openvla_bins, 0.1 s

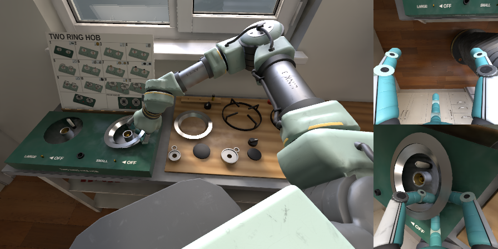R -177 40 620, -43 52 74, 88 43 21, 0, tips 0 -9 131, 5 2 131, -5 2 131. L -503 89 282, 0 66 75, 90 -32 28, 142, tips 0 82 147, 71 -41 147, -71 -41 147. Base. Head -25 49. Camera 558, 0 -66 -75

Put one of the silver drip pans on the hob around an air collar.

128 128 128 126 137 120 0 128 125 129 132 130 130 124 130 130 128 128 128 128 128 128 255 128 128 128 128 128 128 128 128 128 128 128 128 128 128
